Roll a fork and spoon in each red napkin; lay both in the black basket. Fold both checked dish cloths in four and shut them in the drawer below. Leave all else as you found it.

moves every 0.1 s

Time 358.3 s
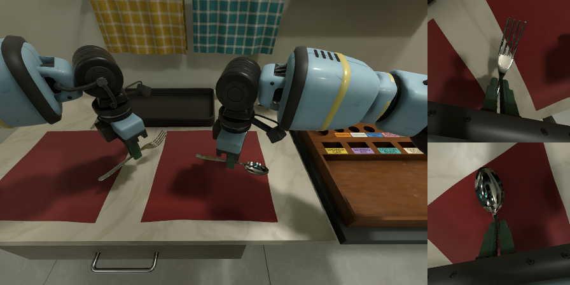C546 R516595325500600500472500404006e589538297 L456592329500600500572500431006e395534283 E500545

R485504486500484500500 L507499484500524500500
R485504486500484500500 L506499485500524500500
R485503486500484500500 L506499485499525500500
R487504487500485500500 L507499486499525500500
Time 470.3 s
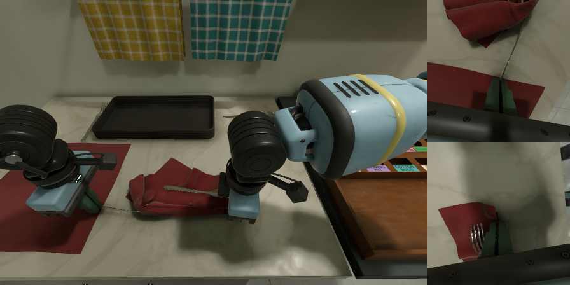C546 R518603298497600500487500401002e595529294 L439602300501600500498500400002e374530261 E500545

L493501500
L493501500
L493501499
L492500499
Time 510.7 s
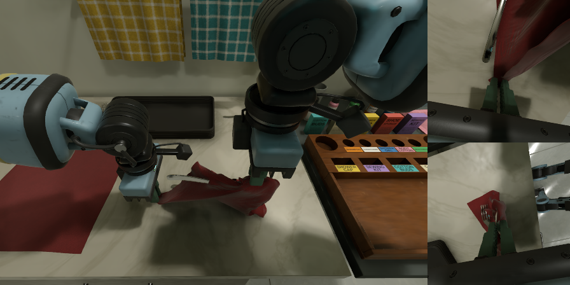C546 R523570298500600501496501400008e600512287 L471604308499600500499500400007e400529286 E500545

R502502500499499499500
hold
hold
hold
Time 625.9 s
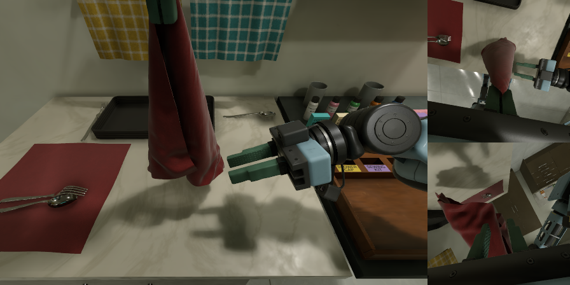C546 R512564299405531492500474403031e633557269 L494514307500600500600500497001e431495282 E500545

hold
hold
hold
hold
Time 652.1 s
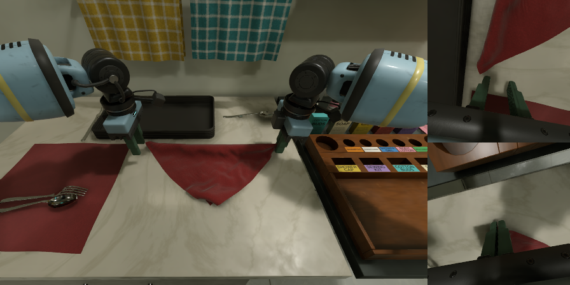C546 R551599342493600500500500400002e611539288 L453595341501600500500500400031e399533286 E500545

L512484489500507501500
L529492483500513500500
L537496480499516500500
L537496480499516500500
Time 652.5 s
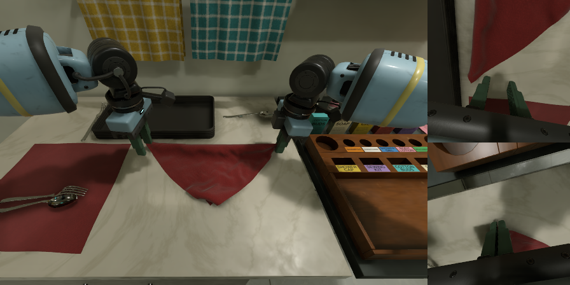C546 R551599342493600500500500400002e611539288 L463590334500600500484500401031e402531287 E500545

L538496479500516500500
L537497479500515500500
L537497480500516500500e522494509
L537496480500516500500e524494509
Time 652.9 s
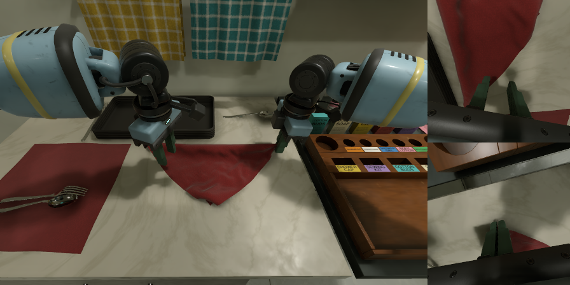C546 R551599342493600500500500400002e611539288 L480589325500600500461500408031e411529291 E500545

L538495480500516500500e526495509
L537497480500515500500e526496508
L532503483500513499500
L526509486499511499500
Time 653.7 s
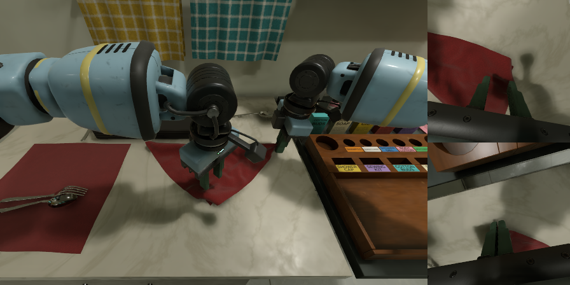C546 R551599342493600500500500400002e611539288 L506593311500600500430500429031e431530297 E500545

L524512488500509500500
L522511489500509500500
L514507493500506499500
L505502497
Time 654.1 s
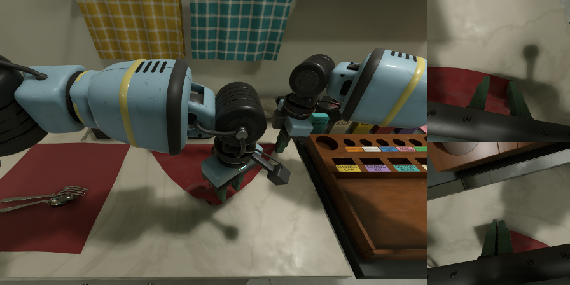C546 R551599342493600500500500400002e611539288 L515597307500600500422500438031e439533299 E500545

hold
hold
hold
L500504501
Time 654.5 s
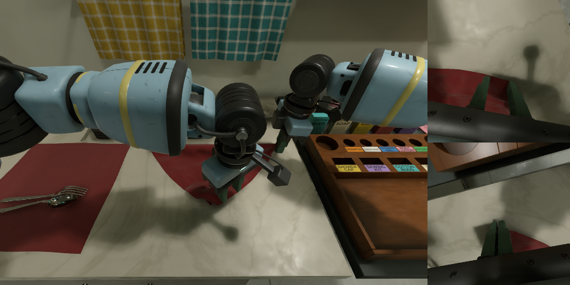C546 R551599342493600500500500400002e611539288 L515597307501600500422500438031e439533299 E500545

L499508501
L499509501
L499509501
L500509501
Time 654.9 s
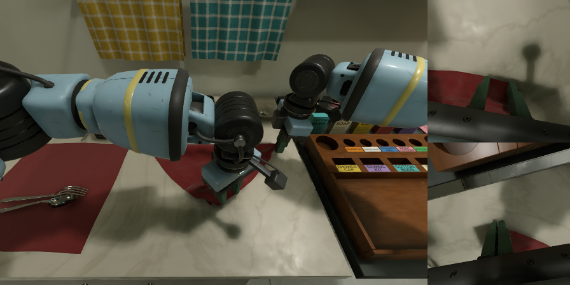C546 R551599342493600500500500400002e611539288 L515602307500600500422500438031e438535299 E500545

L500509501
L500505500
hold
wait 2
L500501500
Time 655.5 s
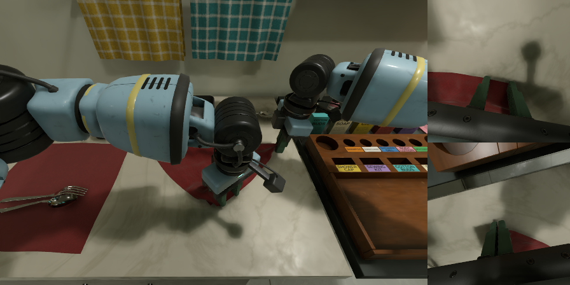C546 R551599342493600500500500400002e611539288 L515603307501600500422500438031e439537299 E500545

L500502500
L500503500
L500503500
L500504500
hold
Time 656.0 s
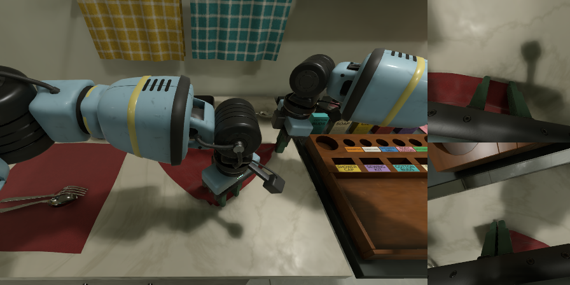C546 R551599342493600500500500400002e611539288 L515604307500600500422500438032e439537299 E500545

hold
L500503500500500500500
L500503500500500500497
L500503500500500500497
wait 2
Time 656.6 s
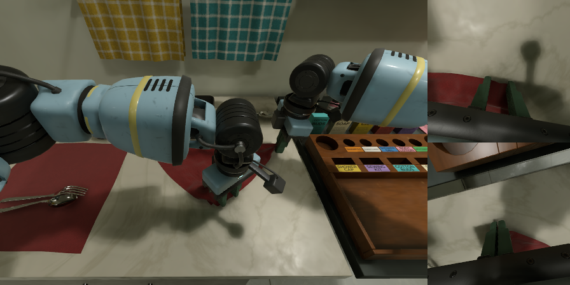C546 R551599342493600500500500400002e611539288 L515604307500600500422500438029e439537299 E500545

L500503500500500499496
hold
hold
hold
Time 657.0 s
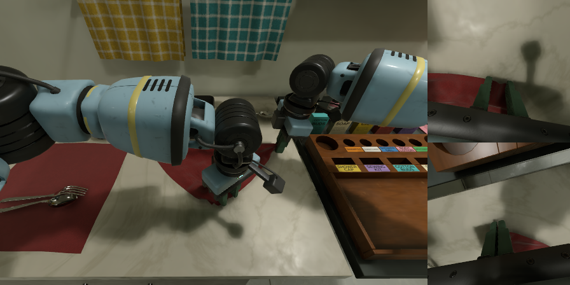C546 R551599342493600500500500400002e611539288 L515604307500600500422500438025e439537299 E500545

L500503500500500500497
hold
hold
hold
L500503501500500499496
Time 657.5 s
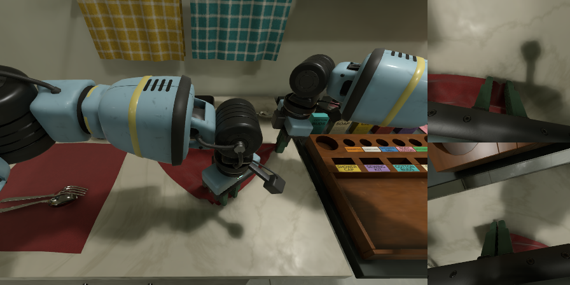C546 R551599342493600500500500400002e611539288 L515604307500600500422500438022e439537299 E500545

hold
L500503500500500500500
hold
L500503500500500500497
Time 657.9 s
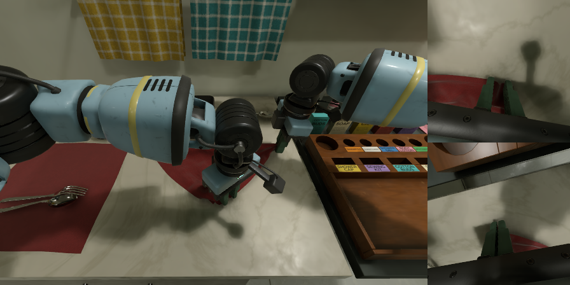C546 R551599342493600500500500400002e611539288 L515604307500600500422500438018e439537299 E500545

hold
hold
hold
L501503500500500499497
hold
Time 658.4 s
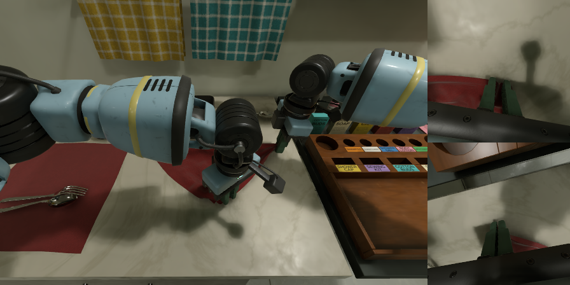C546 R551599342493600500500500400002e611539288 L515604307500600500422500438013e439537299 E500545

hold
hold
L500503501500500500497
L500503501500500500497
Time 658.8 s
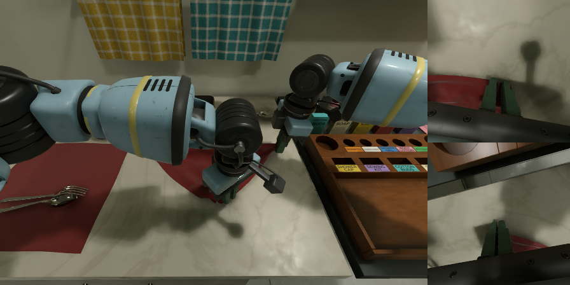C546 R551599342493600500500500400002e611539288 L515604307500600500422500438010e439537299 E500545

hold
L500503500
L500504500500500500497
hold
L500503500500500499504
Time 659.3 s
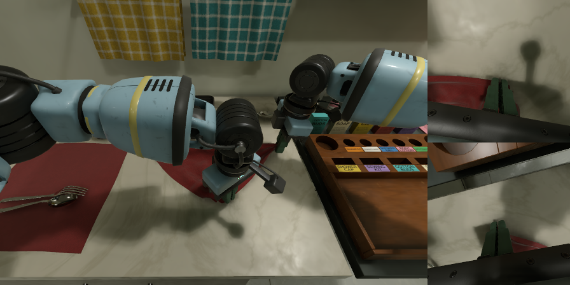C546 R551599342493600500500500400002e611539288 L515604307499600500422500438004e439537299 E500545

hold
L500503500500500500497
hold
L500503500500500500505
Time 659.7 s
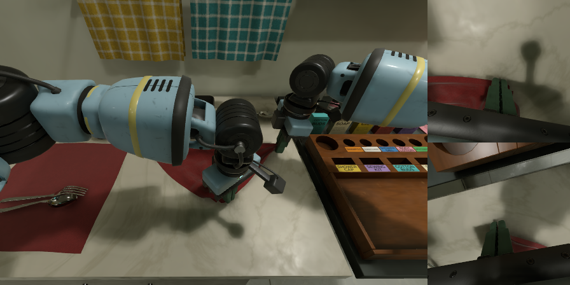C546 R551599342493600500500500400002e611539288 L515604307500600500422500438002e439537299 E500545

hold
hold
L499503500499500500495
hold
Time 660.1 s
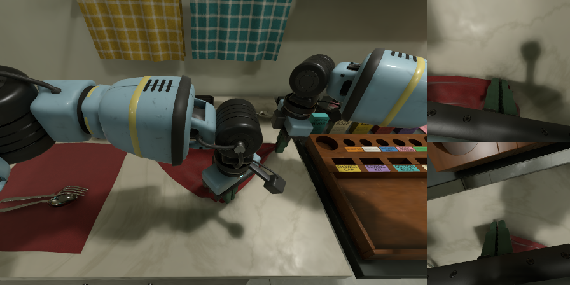C546 R551599342493600500500500400002e611539288 L515604307500600500422500438002e439537299 E500545

L500504500
hold
L500503500
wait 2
L499495501
L498487502
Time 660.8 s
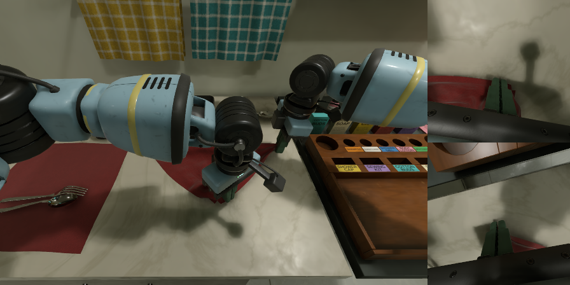C546 R551599342493600500500500400002e611539288 L514602307500600500422500438002e439537299 E500545

L498482502
L498481501
L498480502
L498482502
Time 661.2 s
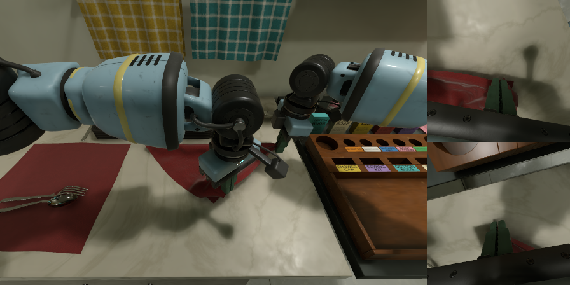C546 R551599342493600500500500400002e611539288 L514594308500600500422500438002e437533298 E500545

L499489501
hold
hold
hold
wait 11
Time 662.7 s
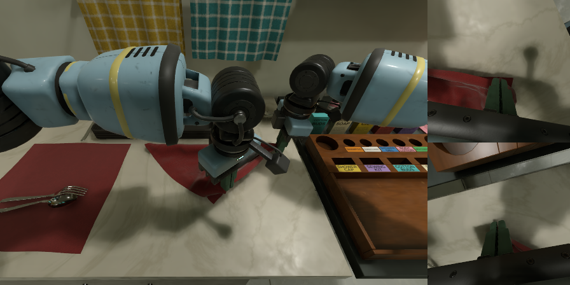C546 R551599342493600500500500400002e611539288 L514592308500600500422500438002e437531298 E500545

R500498500 L499499501500501500500
R499490500 L494491504500505500500
R498481499 L488483508501508500500
R498476498e498487500 L485480511501510500500
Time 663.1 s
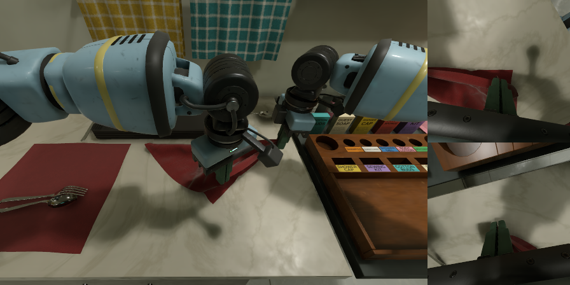C546 R551593341493600500500500400002e611537288 L510588311500600500417500445002e435530298 E500545

R498476499e499485499 L485480511500510500500
R498476499 L486480511500510500500
R498476499 L486480511500511500500
R498475499 L485479511500511501500e490490496
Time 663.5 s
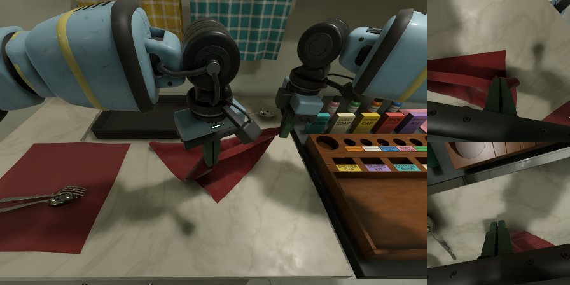C546 R550582341493600500500500400002e610531288 L504578316501600501409501459002e429526296 E500545

R499477499 L486479510500510501500e492489496
R499474498 L488475512500509500500e494488496
R499472498 L490471513499509501500
R499470498 L492469514499509501500
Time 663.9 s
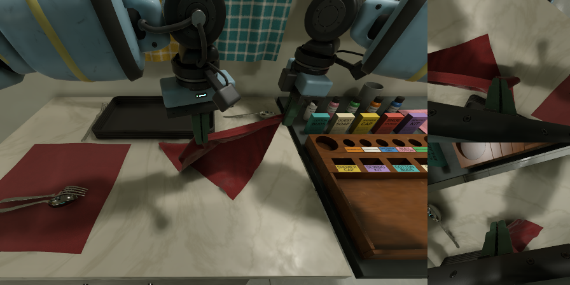C546 R549571340492600500500500400002e609526287 L499567321501600500404501472002e427522295 E500545

R500471498 L493470513500508501500
R500471498 L492469514500508501500
R499470498 L492468514500509500500
R499470498e493483498 L492468514500509500500
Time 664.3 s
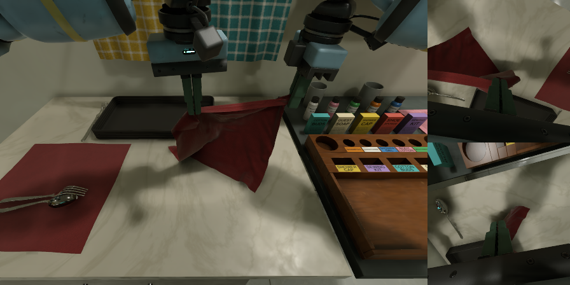C546 R548557339492600500500500400002e607521287 L496553327501600500401501485002e429517294 E500545

R499471498 L492469513500508501500
R501471498 L494470511500506501500
R500471498 L496471509500504501500
R500472499 L497472507501502501500
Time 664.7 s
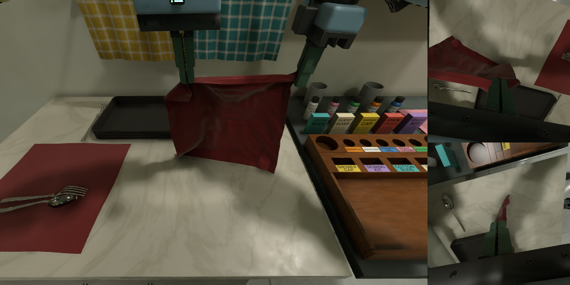C546 R547545338493600500500500400002e604514286 L494540332501600500400501494002e432512292 E500545

R500472499 L497472507501502501500
R500472499e490485498 L496471507500503500500
R500472499e489484497 L496472507500503500500
R500472499e489485497 L496472507500502501500
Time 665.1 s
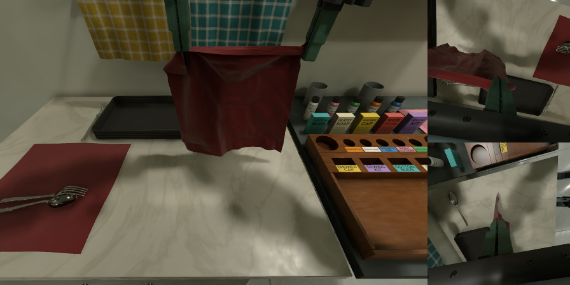C546 R547532337493600500500500400002e600508285 L493528335501600500400501498002e438506290 E500545

R500474499 L497474507500502501500
R501484500 L498483504
R501495500 L498495502
hold
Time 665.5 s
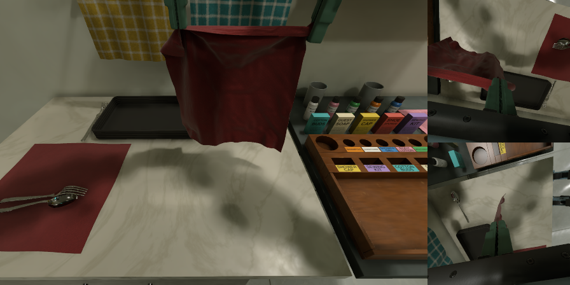C546 R546526337493600500500500400002e597505284 L492522336501600500400501500002e443502288 E500545

hold
hold
hold
hold
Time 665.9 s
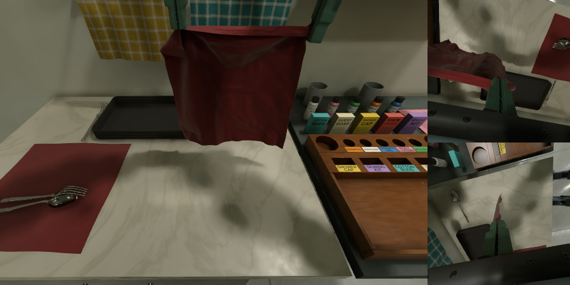C546 R546526337493600500500500400002e597505284 L492522336501600500400501500002e443502288 E500545

hold
hold
hold
hold
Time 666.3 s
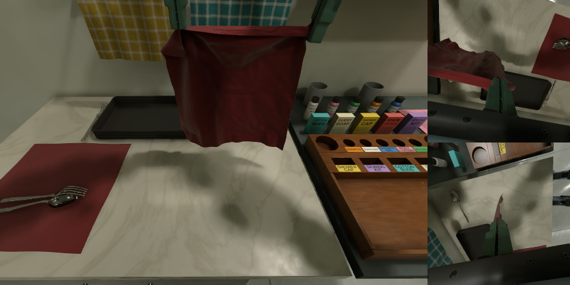C546 R546526337493600500500500400002e597505284 L492522336501600500400501500002e443502288 E500545

hold
hold
hold
hold
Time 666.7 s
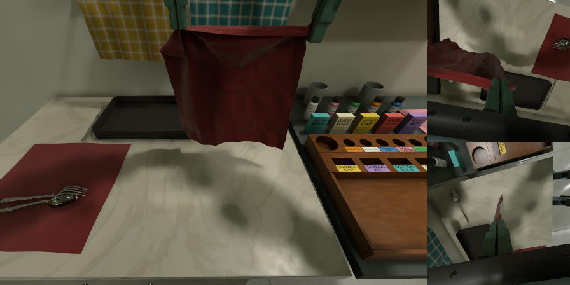C546 R547526337493600500500500400002e597505284 L492522336501600500400501500002e443502288 E500545

hold
hold
hold
hold
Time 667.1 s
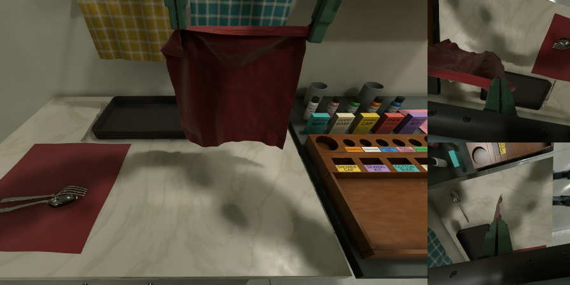C546 R547526337493600500500500400002e597505284 L492522336501600500400501500002e443502288 E500545

hold
hold
hold
hold
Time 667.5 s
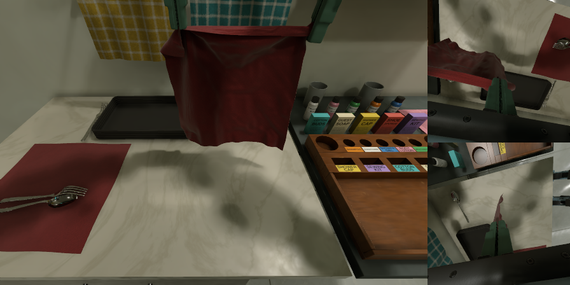C546 R547526337493600500500500400002e597505284 L492522336501600500400501500002e443502288 E500545

hold
hold
hold
hold
hold
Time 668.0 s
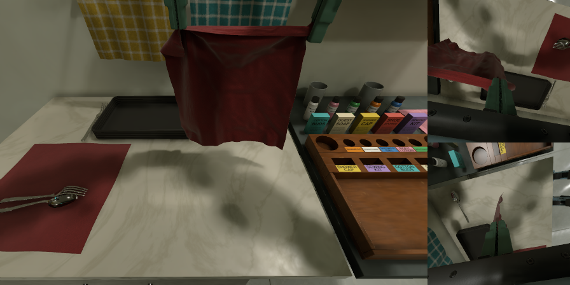C546 R547526337493600500500500400002e597505284 L492522336501600500400501500002e443502288 E500545

hold
hold
hold
hold
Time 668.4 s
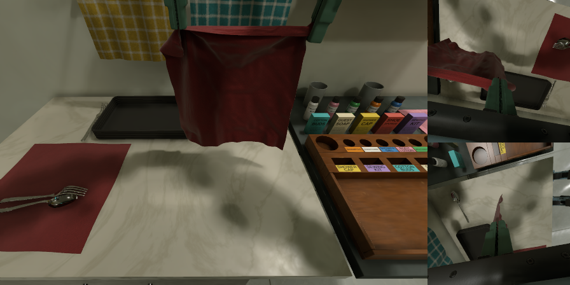C546 R547526337493600500500500400002e597505284 L492522336501600500400501500002e443502288 E500545

hold
hold
hold
hold
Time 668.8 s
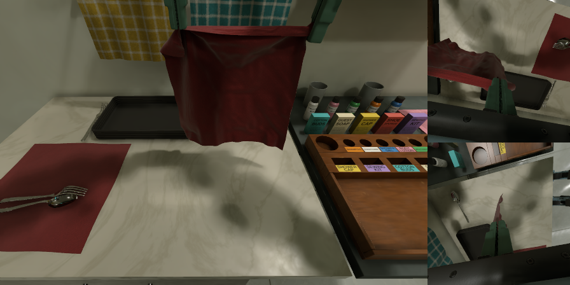C546 R547526337493600500500500400002e597505284 L492522336501600500400501500002e443502288 E500545

hold
R500505508 L498505508
R498508516 L498508516
R497510519 L498511520
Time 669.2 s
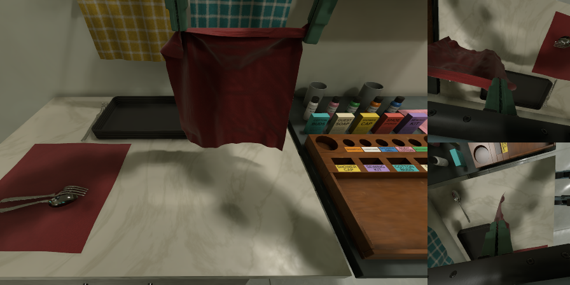C546 R546528340492600500500500400002e594506286 L492523339501600500400501500002e445503289 E500545

R497510519 L499511520
R496509519500500500500 L499510519
R496510517 L499511516
R497514508 L500515508
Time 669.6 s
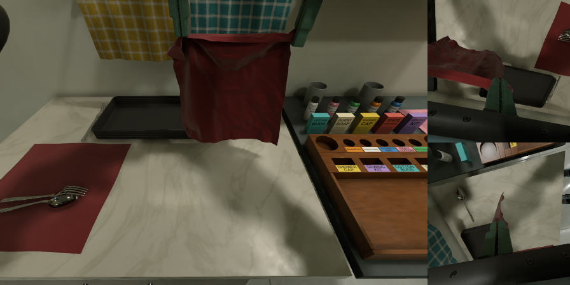C546 R544532348493600499500499400002e587508289 L491528347500600500400500499002e452506290 E500545

R499518498 L500518499
R501519493e517505498 L500519493
R501520491 L500520491e475507503
R500523485 L500524486
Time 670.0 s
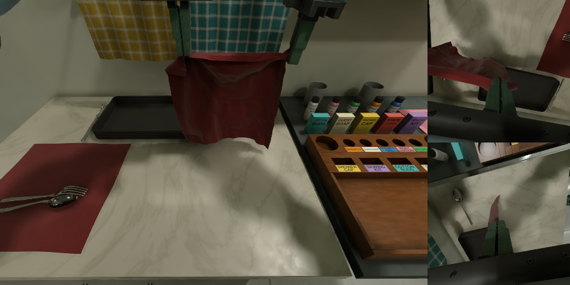C546 R544540346493600500499500400002e594511289 L491536345500600500400500499002e443509292 E500545

R500527478 L500527478
R501528474 L500528474
R501528474 L500528473
R500528474 L500528474
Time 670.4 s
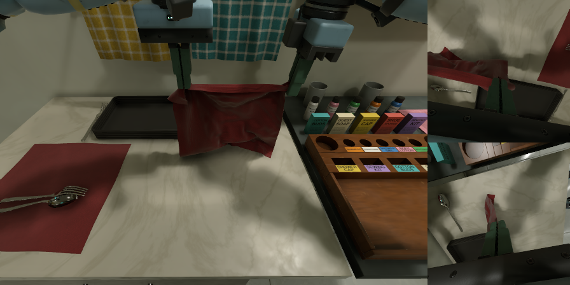C546 R544552335493600500500500400002e605517286 L492549335500600500400500499002e430515293 E500545

R500528474 L500528475
R501528474e519509492 L500529475500500500500
R501528475 L499529475
R500528473 L499528473
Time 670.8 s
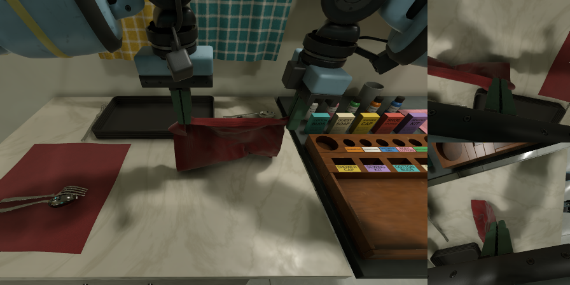C546 R545565324493600500499500400002e613521283 L492561324500600501400500499002e422520293 E500545

R500528472 L500528473
R501528472 L500528472
R501528472 L500529472e490509499
R500528472500500500500e511509494 L500528472
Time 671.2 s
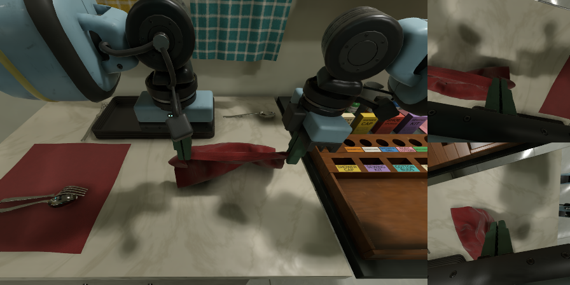C546 R545577312492600499500499400002e619527280 L492574311500600501400500500002e417525293 E500545

R500528472e510507494 L500528472
R501528471 L499529472
R501528472 L499528472
R500524475 L500524475
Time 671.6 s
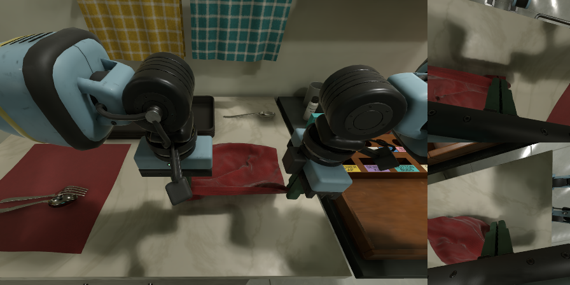C546 R545590299492600500500500400002e623531278 L492586299501600500400501500002e414530293 E500545

R500520478 L500521478
R501518479 L500519479
R501519478 L500519479
R500519479 L500519480
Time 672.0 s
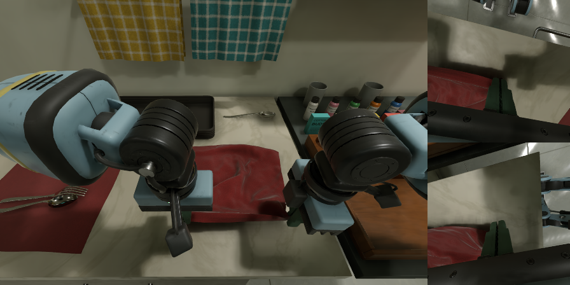C546 R545598290492600499500499400002e625536277 L492595289501600500400501500002e415535294 E500545

R500517480e500504500 L499518480
R500511482e500503500 L499515483
R501503485e500501500 L500511486e505504501
R501499487 L500509487
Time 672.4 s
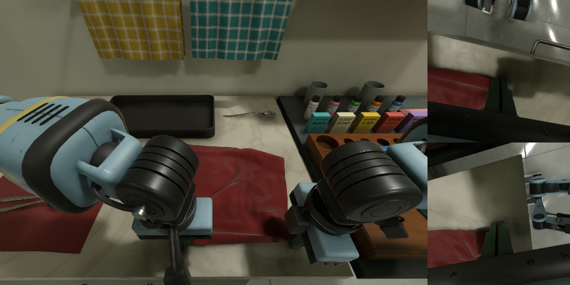C546 R545602281493600499500499400002e626537277 L492601281501600500400501500002e416538295 E500545

R500499489 L500508488
R500501493 L499506492
hold
hold
